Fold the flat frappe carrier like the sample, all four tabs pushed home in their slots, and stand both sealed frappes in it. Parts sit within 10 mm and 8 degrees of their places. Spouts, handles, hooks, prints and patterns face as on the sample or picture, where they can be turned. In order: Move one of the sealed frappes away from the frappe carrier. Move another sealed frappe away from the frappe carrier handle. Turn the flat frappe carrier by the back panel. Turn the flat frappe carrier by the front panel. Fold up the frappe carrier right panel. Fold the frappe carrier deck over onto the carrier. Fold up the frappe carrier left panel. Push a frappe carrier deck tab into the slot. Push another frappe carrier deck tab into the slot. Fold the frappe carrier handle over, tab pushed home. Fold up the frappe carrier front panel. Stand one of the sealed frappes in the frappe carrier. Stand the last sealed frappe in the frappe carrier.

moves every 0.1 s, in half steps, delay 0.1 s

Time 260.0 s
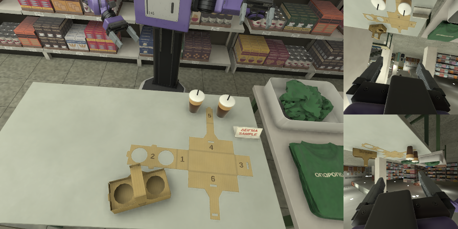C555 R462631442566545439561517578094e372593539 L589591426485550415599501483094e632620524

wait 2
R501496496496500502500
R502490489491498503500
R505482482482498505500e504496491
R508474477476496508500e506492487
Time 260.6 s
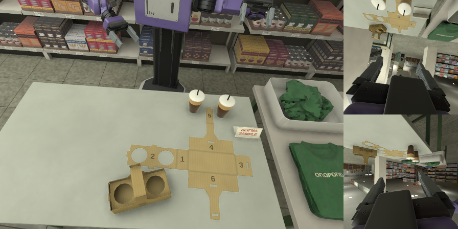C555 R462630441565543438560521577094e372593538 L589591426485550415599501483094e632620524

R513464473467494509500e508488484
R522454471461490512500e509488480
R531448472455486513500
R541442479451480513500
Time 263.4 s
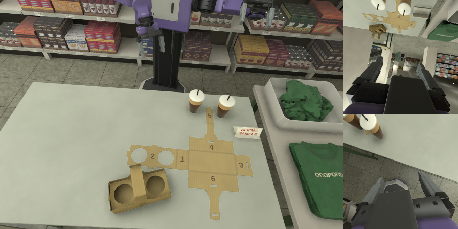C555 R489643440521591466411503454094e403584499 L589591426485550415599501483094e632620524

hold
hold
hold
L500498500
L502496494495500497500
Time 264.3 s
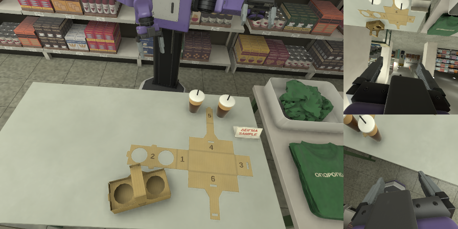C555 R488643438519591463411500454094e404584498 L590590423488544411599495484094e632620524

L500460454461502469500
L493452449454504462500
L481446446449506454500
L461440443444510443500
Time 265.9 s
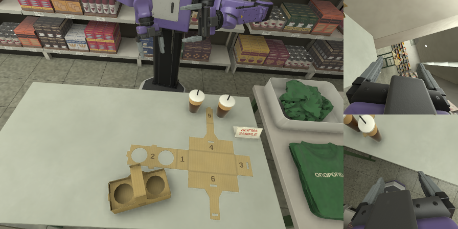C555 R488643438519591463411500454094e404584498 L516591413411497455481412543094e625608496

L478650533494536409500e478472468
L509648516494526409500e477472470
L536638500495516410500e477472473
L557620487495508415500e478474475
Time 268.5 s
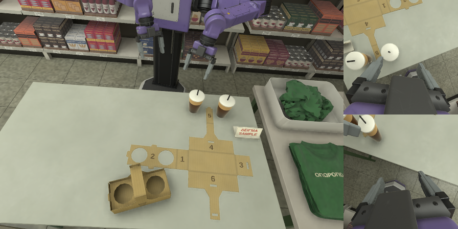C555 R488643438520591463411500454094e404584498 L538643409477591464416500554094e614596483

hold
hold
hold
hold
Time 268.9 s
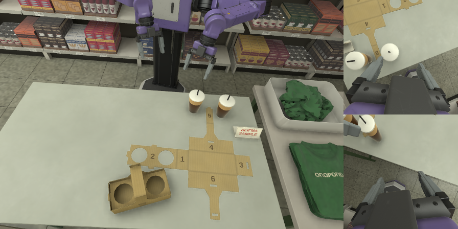C555 R488643438520591463411500454094e404584498 L538643409477590464416500554094e614596483

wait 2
B503500497
B510500487
B521499472
R495502495 L495502495 B533499457
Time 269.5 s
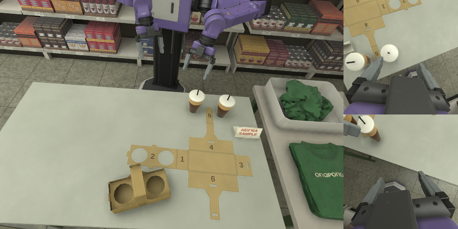C555 R487642438519591462411500455094e403584498 L536642408476590464417500555094e613596480

L492504492 B543498446
R492504494 L492504494 B550497436
R495502497500502500500 L495502497 B554496429
B557496427
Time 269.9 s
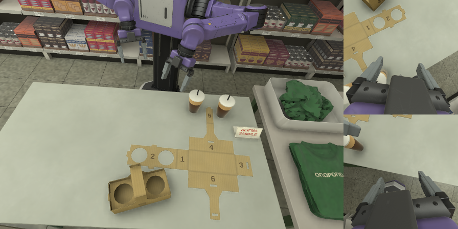C555 R463642425513591460405500470094e390584498 L507643387471590469426500568094e594596448

L496498502 B558496428
B556496430
B550497435
B543497445
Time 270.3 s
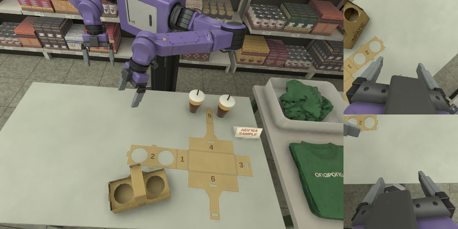C555 R427643413503591458400500492094e372584501 L462643367465591476443500582094e561596407

B535498456
R507496505 L507496505 B525499469
B513499484
R508498500 L510498502 B504499497
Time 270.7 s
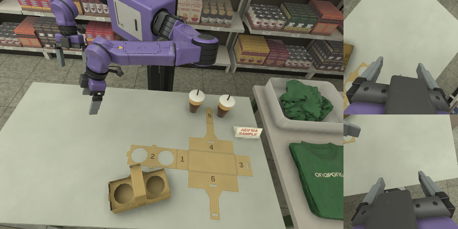C555 R403643410498591458400500506094e361584504 L431643360463591481455500589094e535596386

B500499507
L506496503 B499499516
B500499525
R499502498500498500500 L499502496 B500499534
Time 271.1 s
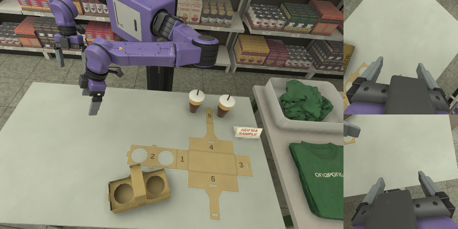C555 R405642409498591458400500504094e361584502 L434642359462590480453500588094e537596386

R500500497 B500499542
L504500499 B500499550
L504498502500498500500 B500499557
R503500501 L503498501 B500499564
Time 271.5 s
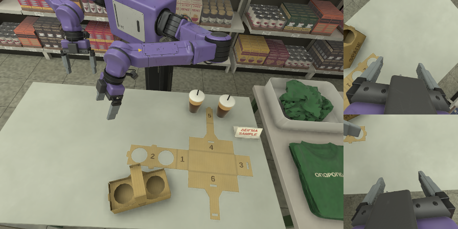C555 R417643400504591458400500491094e362584488 L452643355465591476443500582094e551596394

B500499569
B501499573
B501499577
L501500502 B501499581
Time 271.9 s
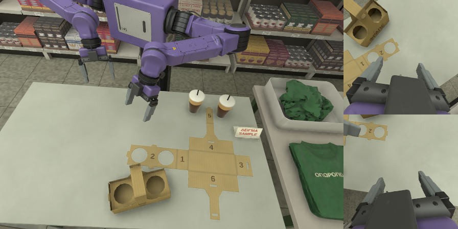C555 R440643391512591459404500471094e368584465 L483643353471591469427500568094e571596412

B500499583
B500499584
L500498502 B500499584
B501499583
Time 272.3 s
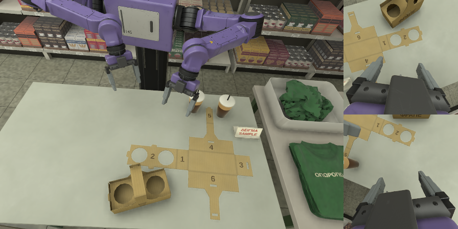C555 R469643386521591464414500449094e381584440 L520643359479591463413500549094e591596438

R500500500 B501499581
B501499578
B501499574
B501499570
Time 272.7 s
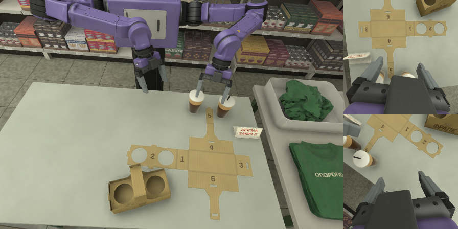C555 R498643387530591470429500430094e399584420 L553643374489591459404500526094e604596468

B501499565
B501499558
B501499550
B501499543
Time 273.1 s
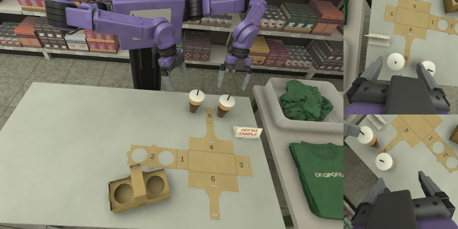C555 R520643394535591476444500417094e418584406 L578643392497591458400500507094e609596493

R496498499 L498500499 B501499536
L496500499 B501499527
B501499518
B500499509
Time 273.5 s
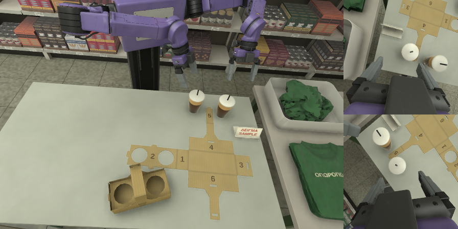C555 R532642399537591480453500412094e429584400 L589643404502591458400500496094e610596508

R496500498 L497500497500502500500
L499498497
hold
hold
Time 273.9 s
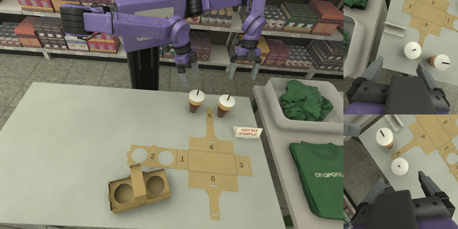C555 R534642400538591481455500411094e430584400 L591643405502591458400500495094e609596510

hold
hold
R500502500 L498500499 B500500500
R507518499 L488508493
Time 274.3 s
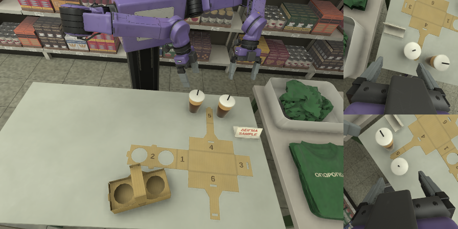C555 R533642400538591481455500411094e430584400 L591642405502591458400500495094e609596509

R517538496500498500500 L477520483500498500500
R524552495500496500500 L456538470500496500500
R522552494 L443550460500496500500
R514534497e515524491 L446546463
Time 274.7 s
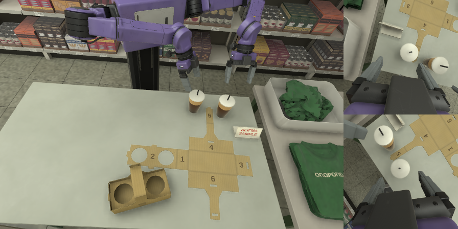C555 R537650399538591481456500410094e433586399 L585647401503591458400500494094e609595506

R505514498e504512495 L459532473500498500500
L477516488
hold
hold
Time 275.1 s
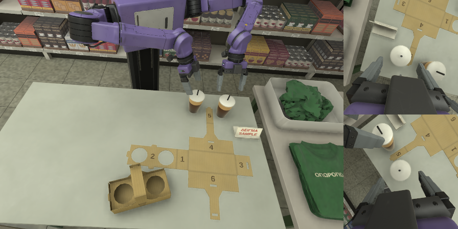C555 R538653399538591481456500410094e435589398 L578653396503591458400500492094e607593497

hold
hold
R505510498 L500510496
R510522498 L500522489
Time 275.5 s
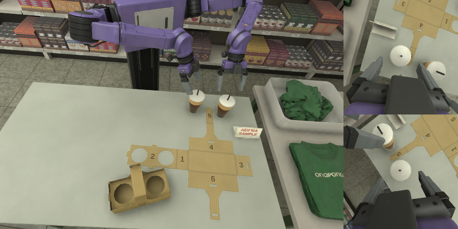C555 R538653399538591481456500410094e435588398 L578653396503591458400500493094e607593497

R518540495 L502540481
R522552490 L505550474e499520473
R523556488 L505554474
R522550490e523534493 L502550475
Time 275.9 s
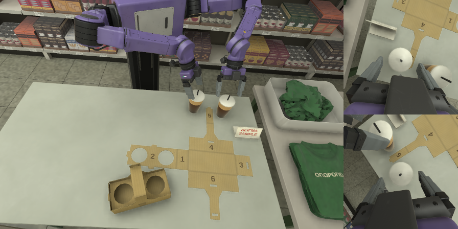C555 R541660398538591481456500410094e439591397 L579661393503591458400500493094e606595494

R517540492 L500540480
R513532495 L499530487
R508518497 L501518494
R503508499 L502508496
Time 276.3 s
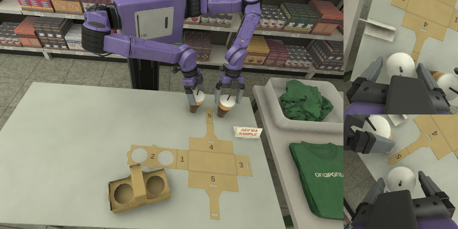C555 R544668396538591481456500410094e443597396 L579668389503591458400500493094e605598489

R500500500
hold
hold
R500500500500498500477 L500500500500500500477
hold
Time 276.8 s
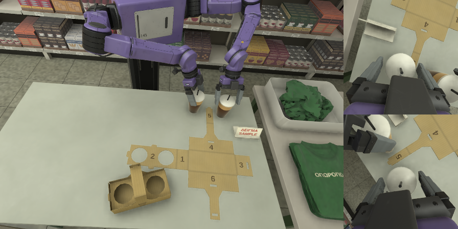C555 R545669396538591481456500410094e443597396 L579669389503591458400500493094e605598488

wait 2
R500498500500500500494 L499498502
R500496500 L499496502500500500494
R500484500 L500484500
R500464500 L498466499
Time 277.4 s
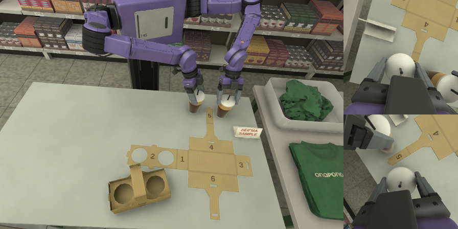C555 R545668396538591482457500410075e443597396 L579669389503591458400500493075e605598488

R499454502 L498454499
R499456502 L497456501
R497470501e495492502 L499470502e499496506
L500484500
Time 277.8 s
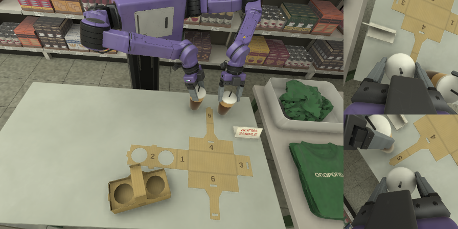C555 R545662396538591482457500410075e442593397 L579662389503591458400500493075e605595489

R500496500
hold
hold
R488500488500504500500 L517500501500496500500
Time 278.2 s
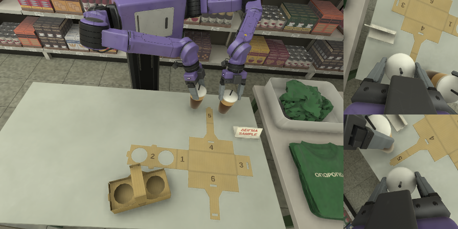C555 R545660396538591482457500410075e442593397 L579660389503591458400500493075e605595490

R475500472500508500500 L538504499500490500500
R454500445500514500500 L570508495500482500500
R437500425500520500500e441504490 L595512493500474500500
R425502413500522500500e432508490 L613514497500470500500e509516510
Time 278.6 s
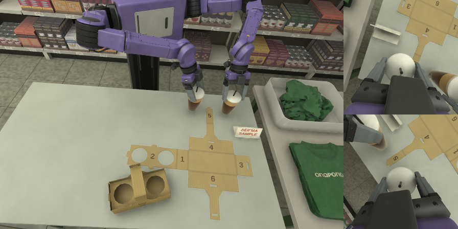C555 R541660391537591480453500412075e438593397 L585661388506591458401500487075e605596491

R421504411500524500500e433510493 L612516499500470500500e509518508
R418502414500524500500e434506497 L584520502498478499500
R414502417500524500500e432506501 L551524503498486499500
R408502421500524500500e430506505 L521526502
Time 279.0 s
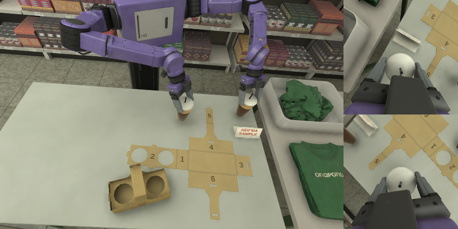C555 R526660375534591475440500420075e425594395 L605664388512591460405499469075e607599492

R405502424500524500500e434508506 L506522501
R404502425499522502500e435508509 L500516500501500498500
R406502424499522502500e439510510 L500508500
R408502425499522502500e442512512
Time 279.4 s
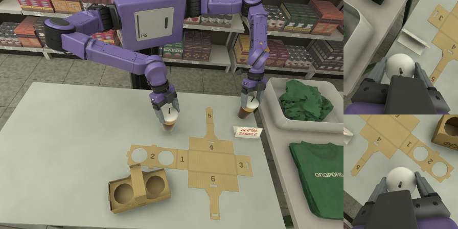C555 R508661360530591470429500430075e412596396 L608668388514590460406500467075e607601492

R406502426500524500500e446512514
R401502431500524500500e447512516
R400500435500524500500e446512518
R395502441499522502500e448516519
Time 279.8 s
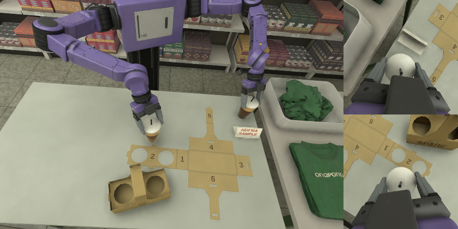C555 R491662346525591466419500442075e401598399 L608669388514591460406500467075e607601492

R393502445499522502500
R392502448500522500500
R392500448500524500500
R391502450500524500500
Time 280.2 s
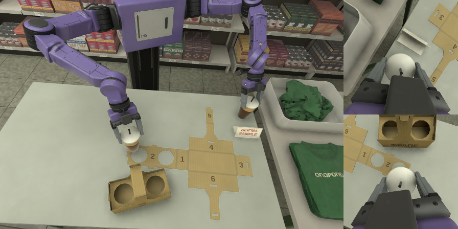C555 R470662335520591463411500454075e391601403 L608669388514591460406500467075e607601492

R391502450499524502500
R390502452500522500500e464518522
R388502456500522500500e467518521
R386502461500522500500e466520522
